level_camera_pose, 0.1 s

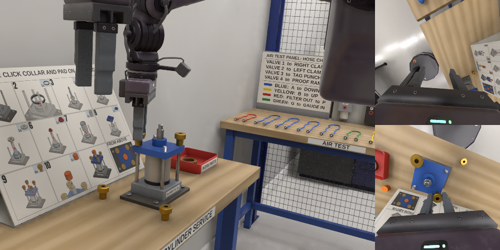R -88 214 855, 0 100 0, -6 0 -100, 24. L -116 66 520, 0 100 0, -54 0 84, 62. Base. Camera 358, 2 21 98, 100 -8 0
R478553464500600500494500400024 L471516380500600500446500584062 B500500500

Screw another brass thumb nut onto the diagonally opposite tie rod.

R478554464500600500448500414000 L471517380
